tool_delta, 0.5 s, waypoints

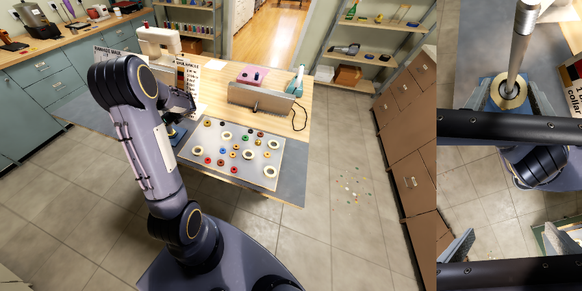R 348 303 -66, 0 100 0, -82 0 57, 110. L -254 534 589, -59 71 39, 56 0 83, 57. Camera 653, 0 78 62, 100 0 0

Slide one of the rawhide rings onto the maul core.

R500500500 L448500551500500500515
